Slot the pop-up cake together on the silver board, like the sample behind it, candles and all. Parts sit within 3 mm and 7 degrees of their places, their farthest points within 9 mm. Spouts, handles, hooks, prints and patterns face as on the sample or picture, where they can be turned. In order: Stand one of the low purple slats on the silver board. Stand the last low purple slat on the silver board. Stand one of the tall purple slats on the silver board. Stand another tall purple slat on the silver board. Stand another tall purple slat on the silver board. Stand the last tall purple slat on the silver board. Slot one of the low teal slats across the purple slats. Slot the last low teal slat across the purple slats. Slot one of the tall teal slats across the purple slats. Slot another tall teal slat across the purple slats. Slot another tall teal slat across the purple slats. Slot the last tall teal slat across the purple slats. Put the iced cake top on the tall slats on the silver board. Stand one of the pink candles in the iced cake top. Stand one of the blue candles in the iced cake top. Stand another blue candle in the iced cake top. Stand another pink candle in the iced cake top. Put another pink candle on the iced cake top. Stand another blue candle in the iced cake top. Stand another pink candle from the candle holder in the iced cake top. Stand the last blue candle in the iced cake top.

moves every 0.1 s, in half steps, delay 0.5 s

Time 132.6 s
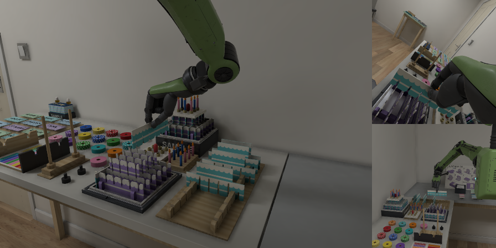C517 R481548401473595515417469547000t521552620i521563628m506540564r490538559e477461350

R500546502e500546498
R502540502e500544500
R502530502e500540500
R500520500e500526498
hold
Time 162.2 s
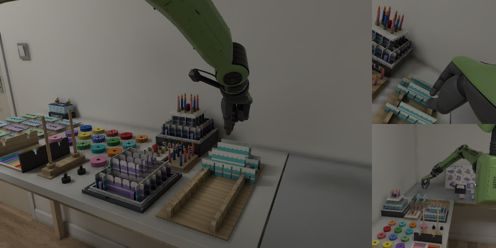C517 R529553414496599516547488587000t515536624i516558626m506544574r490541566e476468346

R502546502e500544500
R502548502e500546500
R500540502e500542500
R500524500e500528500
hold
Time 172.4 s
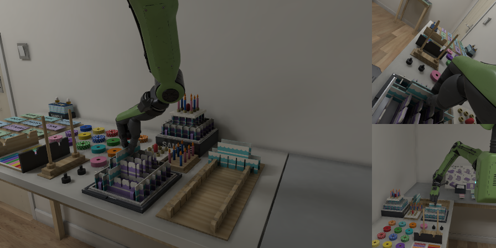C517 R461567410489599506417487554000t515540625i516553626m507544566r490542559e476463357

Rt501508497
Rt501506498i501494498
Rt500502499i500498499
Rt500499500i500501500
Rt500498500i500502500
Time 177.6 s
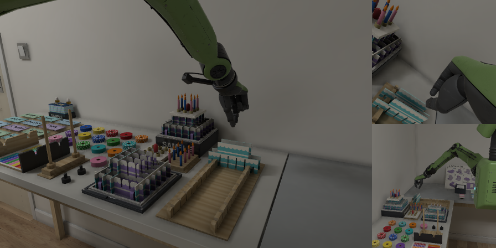C517 R534553429520598508548483586001t515535625i516558625m507544574r490540566e475466361

hold
R498498500
hold
hold
R500518502496504498500
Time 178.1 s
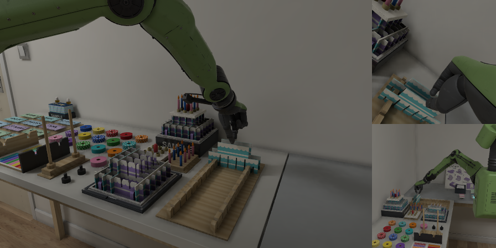C517 R534565429519598508548483586001t515535625i516558625m507544574r490540566e475478361

R498532504492506497500
R497536506490506499500
R499528504492506499500
R500516500
hold
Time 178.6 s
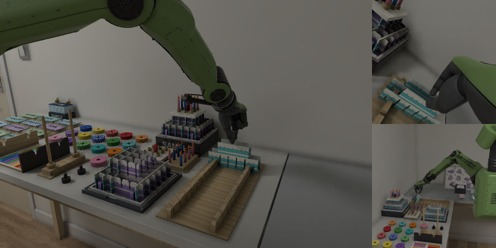C517 R534565429520598508548483586001t515535625i516558625m507544574r490540566e475478361

hold
hold
Rt499506499i500497500
Rt500507499
Rt500506500i500496501
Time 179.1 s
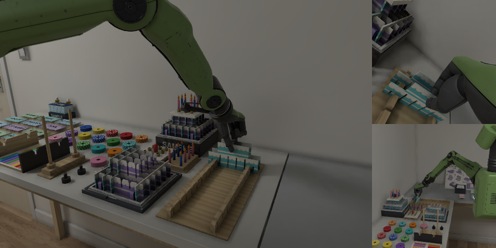C517 R534572429521598501552488584001t515535625i516558625m507544574r490540566e475480368

Rt500501500i500496500
Ri501495500
Rt501506498i501494498m500500499r500500499
Rt501508497m500500497r500500497
Rt501509498i501494498
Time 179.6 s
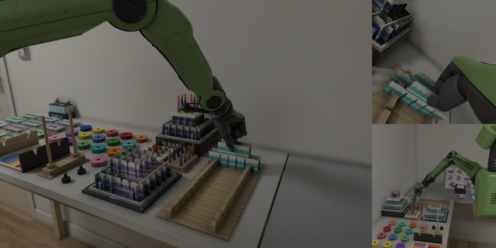C517 R534572429521598501552488584000t515540624i516556625m507544574r490540566e475480368

Rm500500497r500500497
Rm500500497r500500497
Rm500500497
hold
R500494502m500500498r500501498
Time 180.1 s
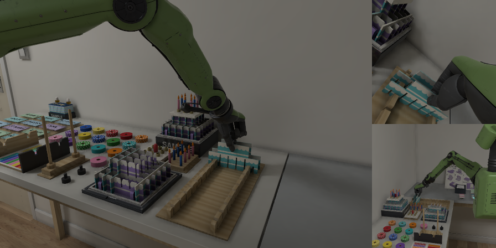C517 R534572429521598501552488584000t515541624i516555626m507544572r490540564e475480368

R500484502e500484502
R500470500e500470502
R498456500e500458500
R498448500e501454496
R498442500e501450492
R500444500e501452494
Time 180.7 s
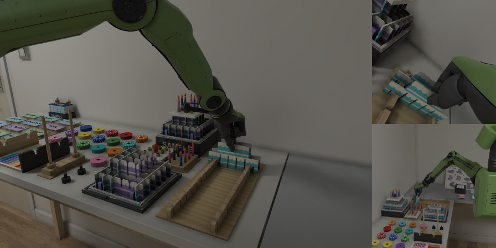C517 R534572429521598501552488584000t515541625i516555626m507544567r490540560e475480368

R498448500e501452496
R498448500e501454496
R498450500e500454498
R498452498e500454500
R498452498e500454498
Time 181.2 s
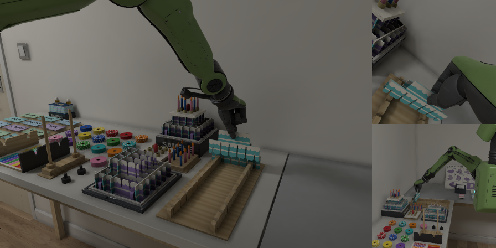C517 R534561429521598502552487584000t515542625i516555626m507544567r490541559e475469368

R498452500e500454498
R498450500e500454498
R498450500e500454500
R498452500e500454500
R498452500e500454500
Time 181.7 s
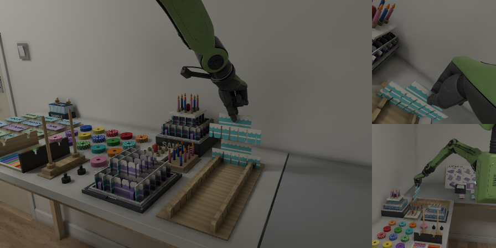C517 R534548429521598502552487585000t515542625i516555626m507544567r490541559e475456367

R498452500e500454500
R498454500e500454502
R498464500e499458508
R498476500e499470506
R498488500e500486502
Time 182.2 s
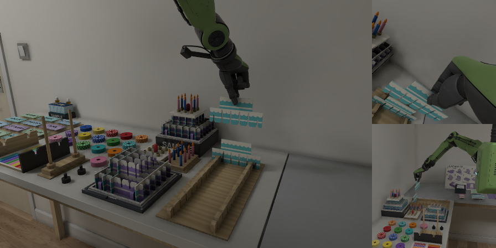C517 R535536429521598502552487585000t515542625i516555626m507544567r490541559e475444367

hold
hold
R483516492492488503500
R464530481485474504500
R451538474483468506500
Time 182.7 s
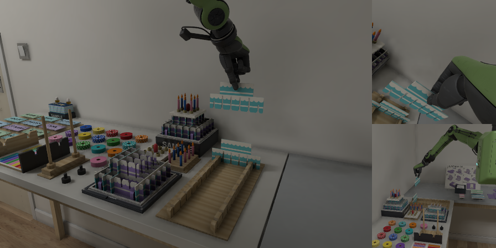C517 R534526429521598501552488584000t515542625i516555626m507544567r490541559e475433368

R449538473483466506500
R447538473485464506500
R447536475487464506500
R446532477489464509500
R444528477491462507500
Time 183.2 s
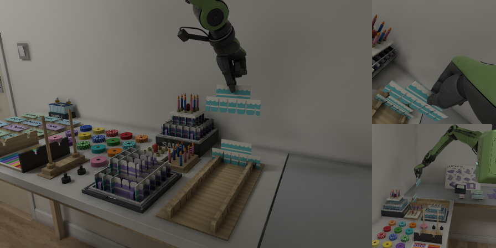C517 R531529427520598497545493589000t515542625i516555626m507544567r490541559e475433367

R444526477493462507500
R444524479493462507500
R444520479495462507500
R442518480497462506500
R442516482499462506500
